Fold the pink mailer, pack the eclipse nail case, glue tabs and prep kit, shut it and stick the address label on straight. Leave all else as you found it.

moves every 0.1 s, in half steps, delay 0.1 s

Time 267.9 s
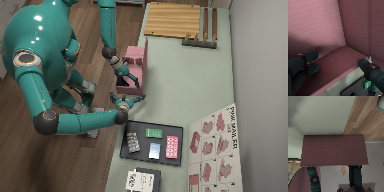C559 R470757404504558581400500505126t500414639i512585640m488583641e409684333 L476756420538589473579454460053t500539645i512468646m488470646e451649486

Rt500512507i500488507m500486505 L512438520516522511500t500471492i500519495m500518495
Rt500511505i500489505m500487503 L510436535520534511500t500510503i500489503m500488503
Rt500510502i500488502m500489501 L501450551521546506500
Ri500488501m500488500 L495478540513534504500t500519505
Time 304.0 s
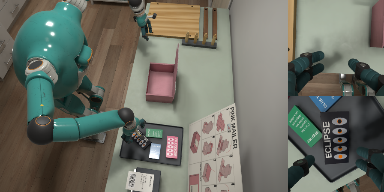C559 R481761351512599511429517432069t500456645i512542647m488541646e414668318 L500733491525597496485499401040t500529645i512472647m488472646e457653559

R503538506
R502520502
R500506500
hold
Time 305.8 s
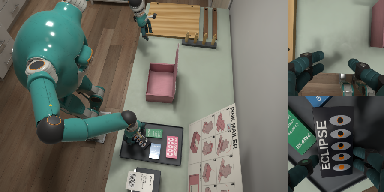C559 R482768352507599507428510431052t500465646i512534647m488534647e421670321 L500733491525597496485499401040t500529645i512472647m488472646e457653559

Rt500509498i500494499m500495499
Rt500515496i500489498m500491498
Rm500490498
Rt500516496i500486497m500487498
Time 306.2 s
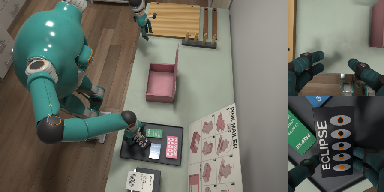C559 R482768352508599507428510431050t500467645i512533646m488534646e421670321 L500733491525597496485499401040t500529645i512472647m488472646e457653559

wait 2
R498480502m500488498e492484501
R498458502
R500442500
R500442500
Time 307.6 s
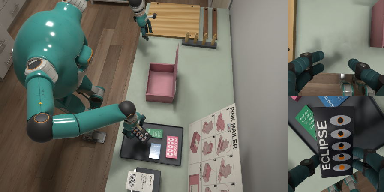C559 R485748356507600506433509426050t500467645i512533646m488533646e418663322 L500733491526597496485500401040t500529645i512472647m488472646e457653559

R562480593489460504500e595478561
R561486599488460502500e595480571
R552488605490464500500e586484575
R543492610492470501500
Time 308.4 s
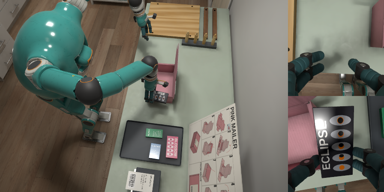C559 R505745402504600494474496404049t500467645i512533646m488533646e453660355 L501733491525597496485500401040t500529645i512472647m488472646e457653559

R519504612496484499500
R520504604496484499500
R515506587498486500500
R511504565498490500500
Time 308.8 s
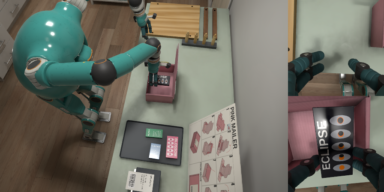C559 R509746425504600492486493401049t500467645i512533646m488533646e462662375 L501733491525597496485499401040t500529645i512472647m488472646e457653559

R506502534
hold
hold
hold
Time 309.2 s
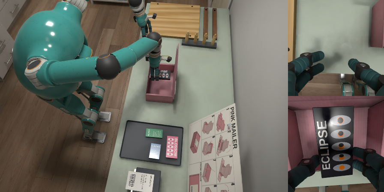C559 R509746429504600491488492401049t500467645i512533646m488533646e463663379 L500733491525597496485499401040t500529645i512472647m488472646e457653559

R503522495501500504500
R505546493501500508500
R503564493
R504568497500500502500
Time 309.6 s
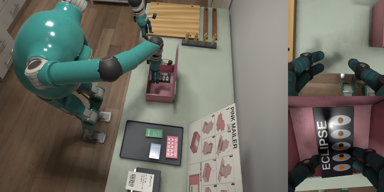C559 R510754428500600492488492401049t500467645i512533646m488533646e465669379 L501733491525597496485499401040t500529645i512472647m488472646e457653559

R502566500e510534511
R500556500e508528509
R500544500e505522505
R500532500
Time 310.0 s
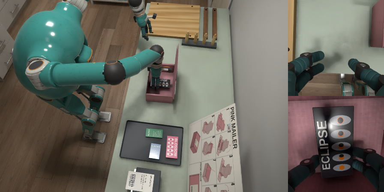C559 R510767428500600492488492401049t500467645i512533646m488533646e467676381 L501733491526597496485499401040t500529645i512472647m488472646e457653559

R500518498
hold
hold
R500502500t500512498i500490499m500491499
Rt500504500i500497500m500497500
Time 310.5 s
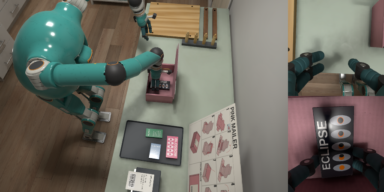C559 R510769428500600492488492401050t500467645i512533646m488534646e467677381 L500733491525597496485499401040t500529645i512472647m488472646e457654559

Rt500499500i500501500m500501500
Rt500498500i500502500m500502500
Rt500496500i500503500m500503500
Rt500495500i500503500m500503500
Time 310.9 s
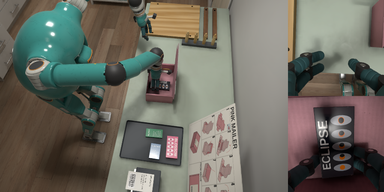C559 R510769428500600492488492401054t500466645i512537647m488537647e467677381 L500733491525597496485499401040t500529645i512472647m488472646e457654559

Rt500491501i500505500m500506500
Rt500490501i500504500m500504500
Rt500490501m500502500
Rt500491500i500501500
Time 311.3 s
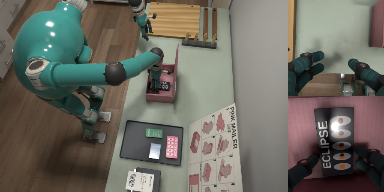C559 R510769428500600492488492401064t500459645i512541647m488541647e467677381 L500733491525597496485499401040t500529645i512472647m488472646e457654559

hold
Rt500494500
Rt500496500
Rt500497500
Rt500498500
R500498502t500499501
R500476502t500500501
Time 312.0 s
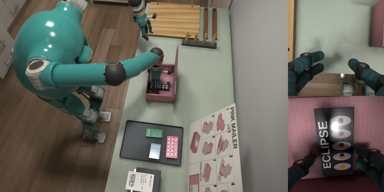C559 R510769428500600492488492401069t500455645i512541647m488541647e467677381 L500733491525597496485499401040t500529645i512472647m488472646e457654559

R500446500t500501500
R500414500t500503500
R495402495500498502500t500503500
R491418461502486502500
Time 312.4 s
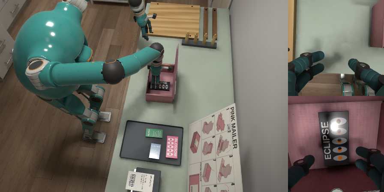C559 R510755428500600492488492401068t500456646i512541647m488541647e464668379 L501733491525597496485499401040t500529645i512472647m488472646e457654559

R483448424502474502500
R478474396504466501500e459474403
R476490384504462501500
R478496382504460501500
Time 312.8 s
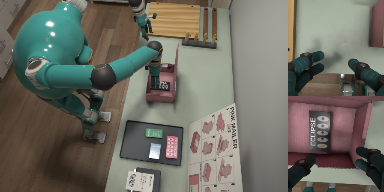C559 R506745410501600495509495401067t500457646i512541647m488541647e456662358 L501733491525597495485499401040t500529645i512472647m488472646e457654559

R478496382502458502500
R480496380502454502500
R486494379502450502500e439504427
R490496380500444502500
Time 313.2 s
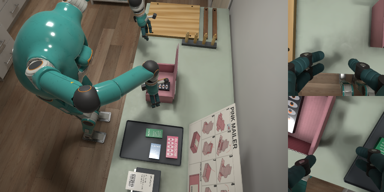C559 R502744384501600499542499409067t500457646i512541647m488541647e443664339 L501733491525597495485499401040t500529645i512472647m488472646e457654559

R496494381500438500500
R501496384500434500500
R508492389498432500500
R509492395498432500500e476510480
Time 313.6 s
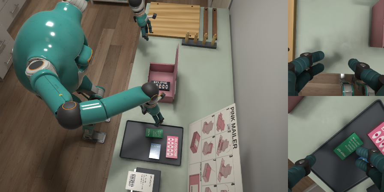C559 R502742358500600501579500438067t500457646i512541647m488541647e434667329 L500733491525597496485499401040t500529645i512472647m488472646e457653559

R508494403498436498500e481508483
R507496420498446498500e488510488
R506496440498460500500e495506495
R503498469498478500500
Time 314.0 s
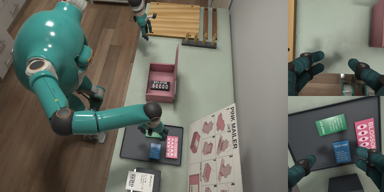C559 R503741339500600501597500477067t500457646i512541647m488541647e431669326 L500733491525597496485499401040t500529645i512472647m488472646e457653559

hold
R500502500
hold
R500504500t500503500i500498500m500498500
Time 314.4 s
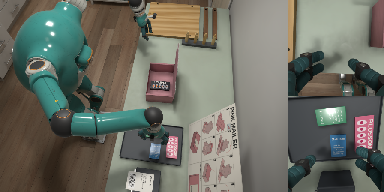C559 R504741336500600500599500483067t500457646i512541647m488541647e431669326 L501733491525597496485499401040t500529645i512472647m488472646e457653559

R501524494t500504500i500497500m500497500
R502548488t500502500i500498500m500498500
R503572481t500505499i500496499m500496499
R503586479t500500499i500500499m500500499
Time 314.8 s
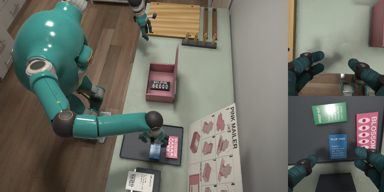C559 R504751334500600500599500483061t500461646i512538647m488538646e432674326 L500733491525597496485499401040t500529645i512472647m488472646e457653559

R501582484t500499500i500501500m500501500
R502568489
R501554494
R500540498
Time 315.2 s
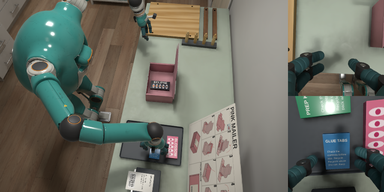C559 R504767331500600500599501483062t500460646i512539647m488539646e435681326 L501733491525597496485499401040t500529645i512472647m488472646e457653559

R500522500
hold
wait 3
Rt500508500i500492500m500492500
Rt500512500i500488500m500488500
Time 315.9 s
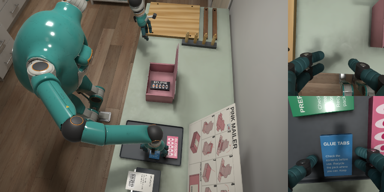C559 R504769331500600500599500483062t500460646i512539647m488539646e435682326 L501733491525597496485499401040t500529645i512472647m488472646e457653559

Rt500512500i500488500m500488500
Rt500503500i500498500m500498500
Rt500507498i500496499m500496499
Rt500514496i500491498m500491498
Rt500516495i500489497m500489497
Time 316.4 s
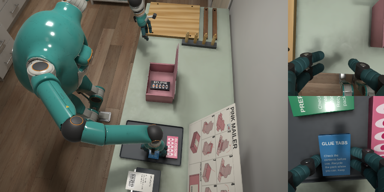C559 R504769331500600500599500483045t500469645i512531647m488531646e435682326 L500733491525597496485499401040t500529645i512472647m488472646e457653559

Rt500516496i500487497m500487497
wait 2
R500472502e498482500
R500442510e492466499
R495432543e490462500
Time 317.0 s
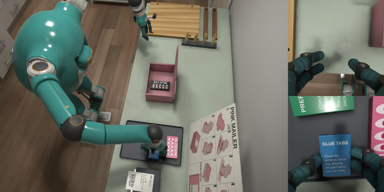C559 R504765332500600500599500483044t500469645i512530646m488530646e434679326 L501733491525597496485500401040t500529645i512472647m488472646e457653559

R493438578e495462505
R491446603500498500500e504464511
R491456615
R492464619500498502500
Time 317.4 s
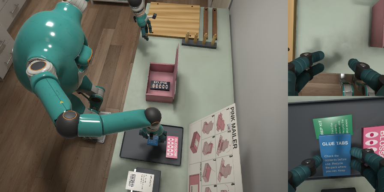C559 R502752350501600500599499484044t500469645i512530646m488530646e434671328 L501733491525597496485499401040t500529645i512472647m488472646e457653559

R494470621502498502500
R502474621e542480542
R510480622500498500500e549482553
R521488622500498502500e560492565
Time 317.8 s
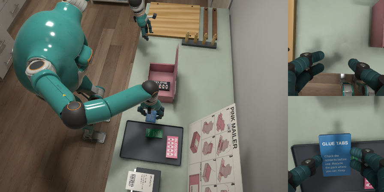C559 R502746376500600500599499485044t500469645i512530646m488530646e443667338 L500733491525597496485500401040t500529645i512472647m488472646e457653559

R529496621502498502500e561498573
R534500618502498500500
R536502618
R536508616
